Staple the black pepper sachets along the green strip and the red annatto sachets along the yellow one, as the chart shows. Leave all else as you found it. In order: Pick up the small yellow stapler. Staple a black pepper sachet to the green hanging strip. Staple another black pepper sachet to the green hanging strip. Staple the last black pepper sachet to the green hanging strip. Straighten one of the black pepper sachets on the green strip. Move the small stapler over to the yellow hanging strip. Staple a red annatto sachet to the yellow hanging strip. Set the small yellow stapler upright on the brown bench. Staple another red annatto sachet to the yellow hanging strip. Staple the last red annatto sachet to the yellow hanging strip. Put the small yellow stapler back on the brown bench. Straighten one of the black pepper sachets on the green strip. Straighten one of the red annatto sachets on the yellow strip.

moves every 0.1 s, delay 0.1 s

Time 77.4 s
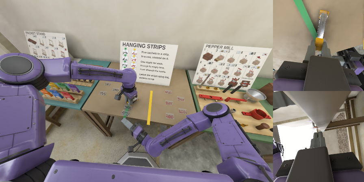C550 R481637307424500564500600500002e592597296 L489630333495600495569500427020e421544303

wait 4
L501499505
L503499511
L504499518
L505500522
L505499525e510509507
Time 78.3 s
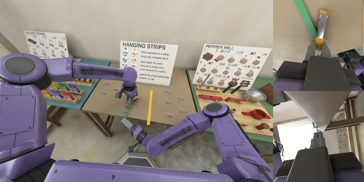C550 R481637307424500564500600500002e592597296 L490630337495600495569500427020e423545304

L505500525
L505500525
L505500525
L505500523
L504500519
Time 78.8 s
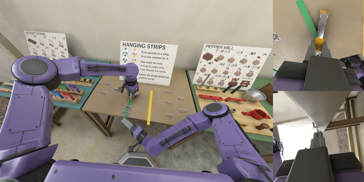C550 R481637307424500564500600500002e592597296 L492630347495600495569500427020e428548307

L503500513
hold
hold
L500500501
hold
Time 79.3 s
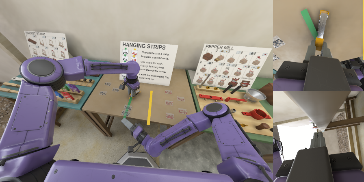C550 R481637307424500564500600500002e592597296 L493630350495600495569500427020e430549308

hold
L500500500500500500524
hold
hold
hold
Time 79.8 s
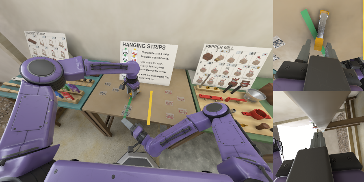C550 R481637307423500564500600500002e592597296 L493630350495600495569500427044e430549308

L500496500500500500518
L500489500
L492483501500497500500
L479478503500493499500e480491492
L461481506501487499500e467491489
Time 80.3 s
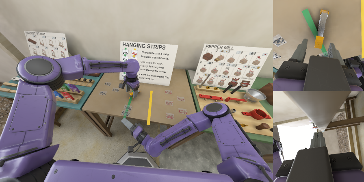C550 R481637307423500564500600500002e592597296 L491626350495600495570500429062e428547306

L444488510501482499500e456494485
L433497511502478499500e451497482
L427502513502476499500e451500480
L426506512502475499500e451504478
L425510513502475499500
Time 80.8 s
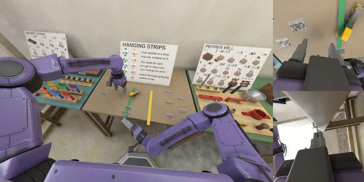C550 R481638307423500564500600499002e592597296 L468624355498600497587500450062e411546300

L426513512502476499500
L429514512502477499500
L438512510502480499500
L452510508502484500500e477509486
L468506505501490500500
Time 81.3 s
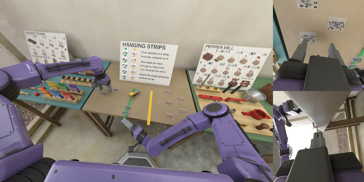C550 R481638307423500564500600500002e592597296 L442629359501600499597499477062e397549292

L483504503
hold
L497501500500499501500
L499500500
hold
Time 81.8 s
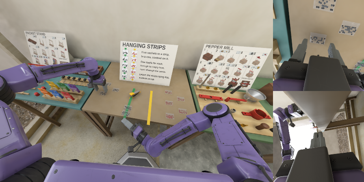C550 R481638307424500564500600500002e592597296 L438630359500600500598500482062e395551291

hold
L500506501
L500512501
L499518502
L499521502
L498519502
